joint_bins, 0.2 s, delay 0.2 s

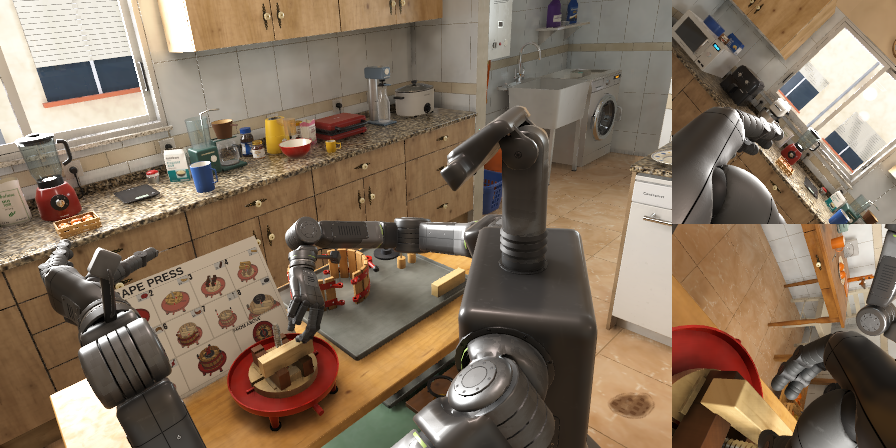R joints 70 38 -59 93 113 -80 -105, 461 -66 988, 33 45 -83, -80 59 0, 35, tips 15 22 124, 23 72 126, 7 72 125, -10 40 65, -22 39 58. L joints 59 41 -1 102 73 -59 77, 544 263 1353, 36 -93 2, -92 -36 -16, 96, tips 15 12 123, 21 -106 124, 4 -106 125, -13 -107 122, -28 -104 102. Torso joints 291. Base. Camera 13 671 1622, 37 -83 -41, -93 -36 -10

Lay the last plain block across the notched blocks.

125 150 129 149 120 137 165 94 128 128 128 128 128 128 128 128 128 128 128 128 128 128 128 128 128 128 128 128 128 128 255 128 128 128 128 128 128 128 128 128 128 128 128 128 128 128 128 128 128 128
